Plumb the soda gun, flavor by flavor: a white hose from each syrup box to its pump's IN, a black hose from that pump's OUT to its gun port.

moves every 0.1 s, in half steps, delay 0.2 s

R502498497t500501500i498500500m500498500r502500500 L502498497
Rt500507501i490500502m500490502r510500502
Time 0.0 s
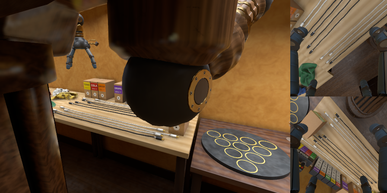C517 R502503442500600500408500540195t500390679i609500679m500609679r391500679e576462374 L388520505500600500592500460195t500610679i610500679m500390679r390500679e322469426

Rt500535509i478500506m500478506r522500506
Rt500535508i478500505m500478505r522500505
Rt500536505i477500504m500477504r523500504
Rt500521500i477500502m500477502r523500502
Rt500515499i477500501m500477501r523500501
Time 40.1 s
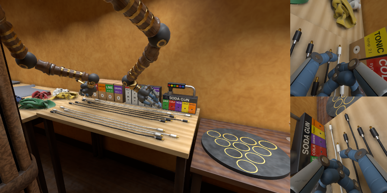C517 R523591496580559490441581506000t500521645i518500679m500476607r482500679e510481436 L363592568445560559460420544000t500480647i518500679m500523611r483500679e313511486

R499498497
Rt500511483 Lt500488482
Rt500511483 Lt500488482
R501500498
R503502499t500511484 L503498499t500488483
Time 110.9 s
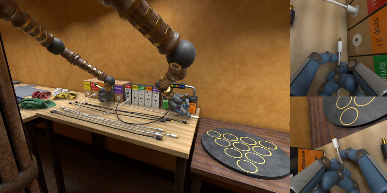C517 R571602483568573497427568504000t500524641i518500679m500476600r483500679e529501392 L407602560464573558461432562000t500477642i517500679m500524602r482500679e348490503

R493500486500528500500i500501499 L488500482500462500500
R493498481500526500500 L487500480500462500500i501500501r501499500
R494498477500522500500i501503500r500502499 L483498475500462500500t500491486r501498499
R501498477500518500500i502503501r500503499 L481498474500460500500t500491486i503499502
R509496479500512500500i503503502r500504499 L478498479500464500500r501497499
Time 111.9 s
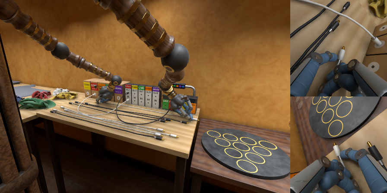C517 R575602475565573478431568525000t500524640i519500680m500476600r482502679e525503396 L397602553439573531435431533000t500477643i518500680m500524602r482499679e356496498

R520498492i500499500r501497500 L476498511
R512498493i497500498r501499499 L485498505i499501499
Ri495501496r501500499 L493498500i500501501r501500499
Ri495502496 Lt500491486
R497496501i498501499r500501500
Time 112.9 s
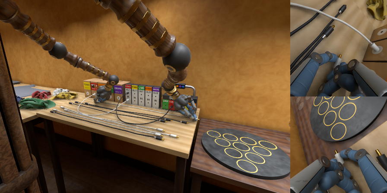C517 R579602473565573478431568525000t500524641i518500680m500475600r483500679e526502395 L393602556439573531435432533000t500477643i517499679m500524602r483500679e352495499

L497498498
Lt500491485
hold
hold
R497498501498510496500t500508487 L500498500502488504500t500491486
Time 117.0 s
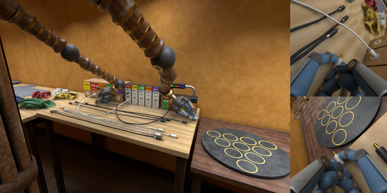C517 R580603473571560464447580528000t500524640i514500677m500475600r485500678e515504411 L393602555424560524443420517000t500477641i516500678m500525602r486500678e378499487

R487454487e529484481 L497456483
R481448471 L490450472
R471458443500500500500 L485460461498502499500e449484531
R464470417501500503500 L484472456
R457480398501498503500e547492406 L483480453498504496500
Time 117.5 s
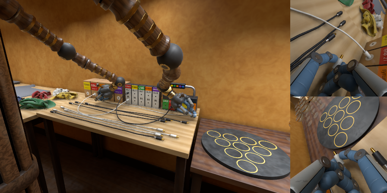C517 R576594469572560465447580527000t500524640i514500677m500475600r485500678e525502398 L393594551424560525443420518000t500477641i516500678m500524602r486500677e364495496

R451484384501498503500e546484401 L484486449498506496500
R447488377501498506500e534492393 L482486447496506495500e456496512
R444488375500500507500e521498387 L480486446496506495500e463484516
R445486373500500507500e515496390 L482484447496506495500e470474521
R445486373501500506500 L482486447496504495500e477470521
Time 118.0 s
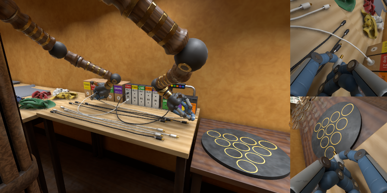C517 R564589440571563469443577528000t500524640i514500677m500476600r485500678e536500367 L389589538428563528441423522000t500477641i516500678m500524602r486499677e348493501

R450484376499500504500 L481484437498504496500e483462522
R454480377498500503500 L477480423498502496500e496446528
R459474380 L472474408e509434530
R462470382499502502500 L469468394497500501500e520438525
R473450418499496504500 L482448419496504499500e518434524
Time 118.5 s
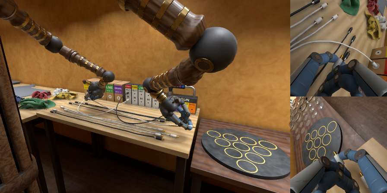C517 R550584407569567471439575528000t500524640i514501677m500476600r485500678e538494336 L384584520432567531439425526000t500477641i516500678m500524602r486499677e344480508

R489420473500488507500 L504420469495512497500e505428525
R492406531500478507500 L514408519494520494500e488420526
R484408571500472507500 L508414550493528493500e469412525
R461430592500466507500 L492436557494532494500e460416521
R434460598499460504500 L475460546497536498500
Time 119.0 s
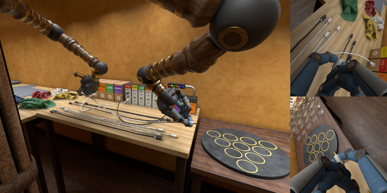C517 R545566399568570481433571520000t500524641i514501677m500475599r485500678e544480328 L384566510439570538440429536000t500477641i516499678m500524602r486499677e342460515

R415484597499458502500 L460480536497538501500
R410492594500460500500 L449490534498536499500e436464503
R408496593500460500500 L446494534498536499500e431466500
R407496594499458502500 L444496535498536499500
R409496596499458502500 L444496538498538499500
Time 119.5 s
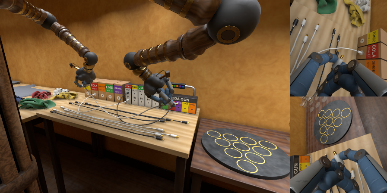C517 R526559427569572505428569494000t500524640i514501677m500476600r485500678e547481354 L376559523456573553455431557000t500477641i516500678m500524602r486499677e327445517

R410496594501460503500 L443496537498538499500e406468486
R410496594501460503500e484506594 L443496537498536499500e382490475
R410496594501458503500e480502592 L443498537499536497500e370498465
R410496594501458503500e479496591 L443498537499536497500e369498455
R411496595501458503500e477490590 L444496538499538497500e369496445
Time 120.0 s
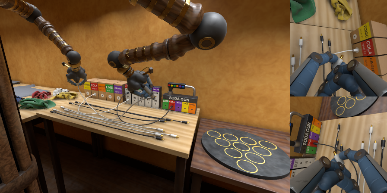C517 R501558454561574530435568466000t500524640i514500677m500476600r485500678e544482382 L362558534477574564477432570000t500477641i516500678m500524602r486499677e300438512

R413496596501458503500e474498576 L449498538498538499500e374498437
R416496596501458503500e472502565 L451502538498538499500e384504433
R419504598501458503500e473494563 L458508539499538497500e396508429
R427516600501456503500 L461514541499540497500e407512430
R443536601505460510500 L468530553499538497500e423534435
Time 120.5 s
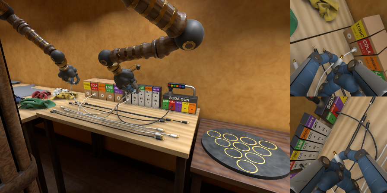C517 R476558481545575549452567443000t500524640i514500677m500476600r485500678e535482404 L349559545500575566503434575000t500477642i516500678m500525602r486499677e268437496

R464560598512472522500 L471552570499532497500e451560451
R490582592516482530500 L487574578501526498500e491568485
R507596584518486531500 L506588578501522498500e530568517
R521602578516490530500 L520596575501518498500e548572529
R526596574516490530500 L524592576501516498500e559570534
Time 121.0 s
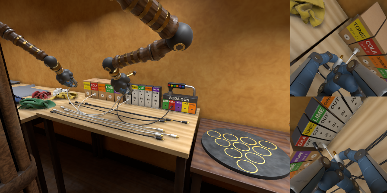C517 R464573509519574564458565437000t500524640i514500677m500475600r485500678e531487406 L343573562521575562525434571000t500476641i516500678m500524602r486499677e260450488

R525572564512492522500 L521570566500512500500e558558531
R524542547507496512500 L519542551e548540525
R522520539 L518520543e546524525
R525514538 L520514539e548514529
R522508529 L518508531
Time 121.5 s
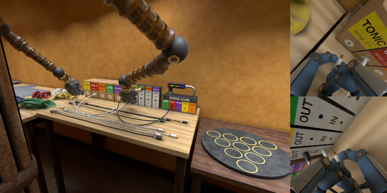C517 R468593527502570571451563439000t500524640i514500677m500476600r485500678e526495406 L348592580527576559532434568000t500477641i516499678m500524602r486499677e272463495

R511504512
hold
hold
hold
hold
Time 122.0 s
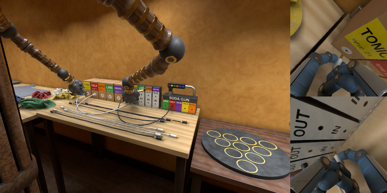C517 R471595533502570571451563440000t500524640i514500677m500476600r485500678e525495408 L351594585527575560532434568000t500477641i516499678m500524602r486499677e276464497

hold
R505502496 L504498498
R506502494 L505498496
hold
L502496497
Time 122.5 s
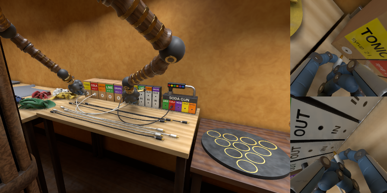C517 R471595532502570571451563440000t500524640i514500677m500475599r485500678e525496408 L351594585527575560532434568000t500476641i516499678m500524602r486499677e277464498

hold
hold
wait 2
R503496502497498501500 L504498505498504499500
R506494509496496502500 L506496513496508499500
R508494513496496502500 L508496517494508501500
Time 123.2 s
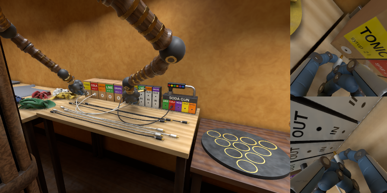C517 R471595532502570571451563440000t500524640i514500677m500475599r485500678e525495408 L352594585528575560532434568000t500476641i516499678m500524602r486499677e277464498

R505496510496496502500 L509498515496508502500
R504496508 L507496512
R504498505 L504496508
R504496505 L504496505
R504496505 L504496505
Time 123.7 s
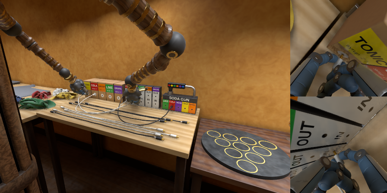C517 R473595535499572569452560436000t500524640i514501677m500476600r485500678e525490412 L354594590531577555536437568000t500476641i516499678m500524602r486500677e283460502

L502496504
hold
hold
hold
R506498506 L504494508
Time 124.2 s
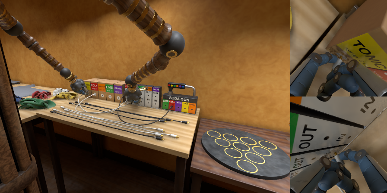C517 R473594536498572569452560436000t500524640i514502677m500476600r484501678e525490413 L354594591531577555536437568000t500477641i516498678m500524602r486498677e284460503

R511496509 L507494512
R511496509 L507494512
R508496510 L505492510
R504496508 L503492509
L503494509
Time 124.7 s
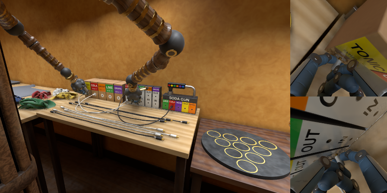C517 R473594538498572569452560436000t500524640i514504676m500476600r484503678e525489414 L355593592531578555537437568000t500476641i516495677m500525601r486495677e286459504

R506496506 L503494507
R507496504
R503498499 L500496500
R502502494 L499500494
R502502494
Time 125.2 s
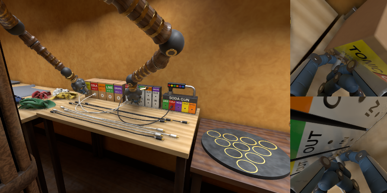C517 R474594538498572569452560436000t500524640i514505676m500475599r484504678e525488415 L355593592531578555537437568000t500476641i516495677m500524601r486495677e286458504

hold
L501496498
hold
Lt500491486i505500499r494500500
Lt500491486i509499500r491499500
Lt500491487i509499500r491499500
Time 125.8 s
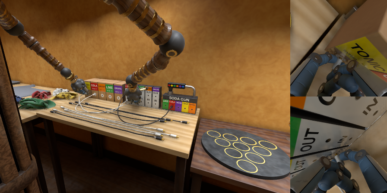C517 R473594537498572569452560436000t500524640i514503676m500476600r484502678e525489414 L355593592531578555537437568000t500476641i516497677m500524602r485497677e285459504

Lt500491488i508499501r491499500
Lt500491487i500501501r497501501
Li497503501r502502501
Li495503501m500500509r504503502
Lr504502501
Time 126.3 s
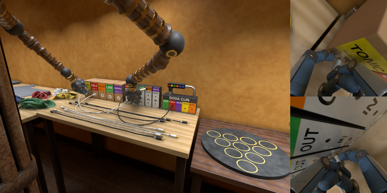C517 R473594537498572569452560436000t500524640i514503676m500476600r484502678e525489414 L355593592531577555537437568000t500477643i524498678m500525601r476497678e285459504

hold
Lr502501500
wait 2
Rt500503500i504500499m500500510r497500500
Rt500503498i509500501r494500500
Ri509500500r493500499
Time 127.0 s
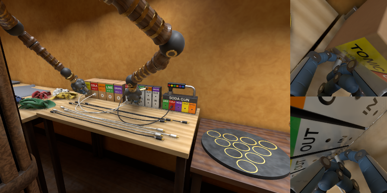C517 R473594537498572569452560436000t500524641i514503676m500476600r484502678e525489414 L355593592531577555537437568000t500476642i520499678m500524601r480500679e285459504

Rt500504495i509500500r494500500
Ri503499501r499499501
Rt500504496i499498502m500500510r502499501
Rt500504496i496498502
Rt500504496r503499500
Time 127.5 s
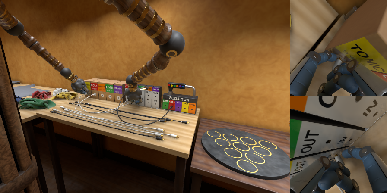C517 R474594537499572569452560436000t500523645i524502677m500475600r478501679e525489414 L355593592531577555537437568000t500476642i520499678m500524601r480500679e285459504

Rt500504496i498499501m500500510
hold
hold
Rm500500510
R501500496t500505493 L501498496
R495502490503502499500t500505492 L497502486503498499500
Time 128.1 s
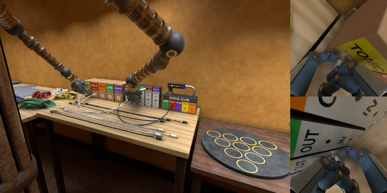C517 R474594537499572569452560436000t500522647i520500679m500476601r481500679e525489414 L355593592531577555537437568000t500476643i520499678m500525601r480500679e285459504

R490502482505506496500t500505493 L494502477506494499500
R487502477507508497500 L491504473507492497500
R487504477507506497500t500504495 L493502474507494497500
R488504478507506497500t500504495 L491504473507494497500
R489504481507506497500t500504496 L495504475507494497500
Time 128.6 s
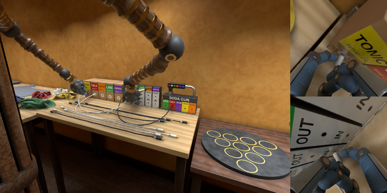C517 R472595534503570572450563440000t500523646i520500679m500475601r480500679e524496408 L353594588529575559533434567000t500476642i520500678m500524601r480500679e278465498

R493502486m500500510 L498502484506496499500
R497500493 L499498494503498499500
Rt500505492
Rt500505491
Rt500505492
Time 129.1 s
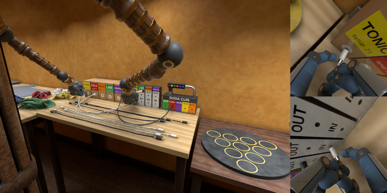C517 R470595531506567574449566444000t500522648i520500679m500475601r480500679e523500405 L352595584528572563530431566000t500476643i520500678m500525600r480500679e274470494

hold
R497500498
Rt500505495
Rt500505496
hold
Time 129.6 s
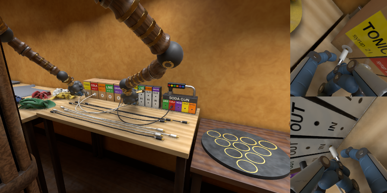C517 R469596531506567574449566444000t500522646i520500679m500475601r480500679e522501405 L352595584528572563530431566000t500476642i520500678m500524601r480500679e274470493

hold
Li491500499r509500499
Rt500505492 Li481500489r519500489
Li481500489r519500489
Li482501488r519500488
Li482500487r518499487
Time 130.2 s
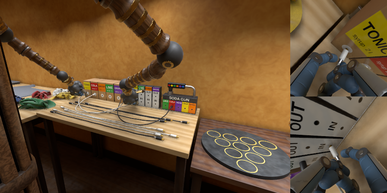C517 R470596531506567574449566444000t500522646i520500679m500476601r480500679e522500405 L352595584528572563530431566000t500476641i511500675m500524601r488500676e274470494

Rt500505494
Rt500505495
Rt500504496
hold
Lt500491486m500501508
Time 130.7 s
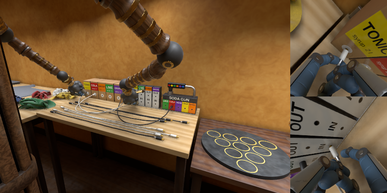C517 R469596531506567574449566444000t500523646i520500679m500475601r480500679e522501405 L352595584528572563530431566000t500476641i511500674m500524601r489501675e274470494

hold
Rt500505492
Ri491500499r509500499
Ri481500489r519500489
Ri481500489r519500489
Rt500505495i481500488r519500488
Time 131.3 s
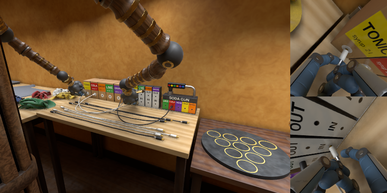C517 R470596531506567574449566444000t500522645i517500679m500475601r484500679e522500405 L352595584528572563530431566000t500476641i511500674m500524600r489500675e274470494

Ri482500488r518500488 L501496496
Rt500504496
Rt500504496i482501487r518501487
Rt500504497
hold
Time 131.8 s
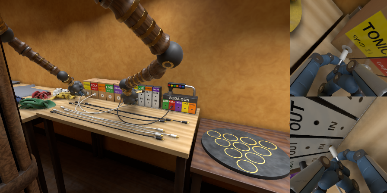C517 R469596531506568574449565444000t500523645i511499676m500475601r489499676e522501405 L352595585528572563530431566000t500476641i511500674m500524601r489500675e274470494

Rt500505493
hold
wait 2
R506494499 L501496503
R509492504 L501496510
R514492512 L503492517
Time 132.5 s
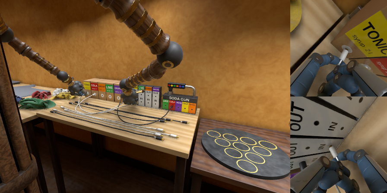C517 R470596532506568574449565444000t500523644i511500675m500475601r489500675e522500406 L352595585528572563530431566000t500476641i511499674m500524601r489500675e274470494

R517492518500502500500 L509490523
R518492524 L511490527
R520492528 L511492527
R520492525t500504494i483493489r517493489 L510492525
R519492522i482492489r518492489 L511492524
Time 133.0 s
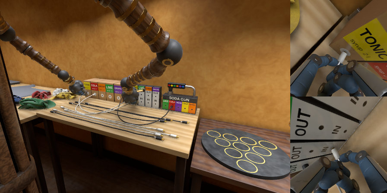C517 R471594534506568573449565443000t500523643i511508674m500476601r489508674e522498408 L353594587528573563530431566000t500476640i510492673m500524601r489493674e277469496

R519494522t500504495
R519494522 L509494523t500492488
R517494521t500504497 L508492524
R513494520 L506492523
R513492520 Lt500492486
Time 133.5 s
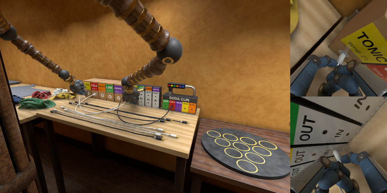C517 R472594535505569573449564443000t500523644i511511674m500475601r489511674e523497409 L353593589528573562530432567000t500476641i510490672m500524601r489490673e279468498

L505490518
R514490519 L507490519
L506490516
R509496508 L504494505
R502502497 L499502494
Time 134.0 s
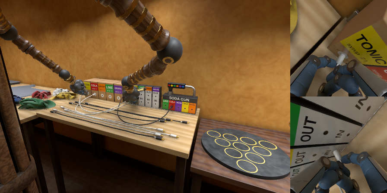C517 R472593535506569572449564443000t500523644i512512674m500475601r489512674e523496410 L353593589528573562530432567000t500476640i510489673m500524600r489489673e279467498

R497508486 L497506483
R494510480 L494506480
R495504482t500505494 L494502484
R498498489t500505495i482499488r519499488 L498498489i483501488r518500488e496512492
Rm500500510 Lt500491488i482499488r519498488
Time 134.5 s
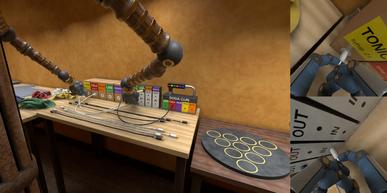C517 R471595533506568573449565444000t500522647i511502675m500475601r489501675e523499406 L352595587528572563530431566000t500476640i510500673m500524600r488500674e275470495

Rr519501487
Rt500506491i481501487 Lt500497499i504500499r497500499
R498498492 Lt500497500i509500500r491500500
Li509499500r491499500
Lt500496494i509499500m500501509r491500500
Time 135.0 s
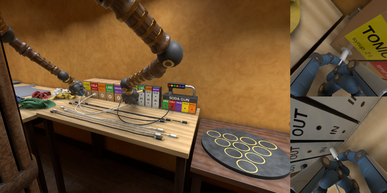C517 R471595533506568573449565444000t500522646i511502675m500475602r489502675e523500406 L352595586528572563530431566000t500477644i513500673m500524601r486500674e274471494

Li504500503r497500502
Li498500502r502500502
Lt500495494i493500501r507500501
Lt500495495i495500501r505500501
Li498500502r502500502
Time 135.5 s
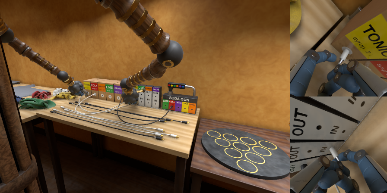C517 R471595533506568573449565444000t500522646i511501675m500475601r489501675e522500406 L352595586528572563530431566000t500477644i518500676m500525601r481500676e274471493

Lt500496496i501500503r499500503
Lt500496496
Lt500496496
hold
Rt500505494i503500499r497500499 Lt500495493m500501509
Rt500505495i509500501r491500501
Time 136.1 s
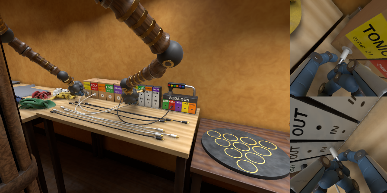C517 R471595533506568573449565444000t500522646i511501675m500475602r489501675e522500406 L352595586528572563530431566000t500478646i517500678m500524602r482500679e274471493

Rr491500500 Lt500495493
Rt500505495i509500500r491500500
Ri503499501r497499501 Lt500495495
Rt500506491i499499502r501499502
Ri495499501r506499501 Lt500496496
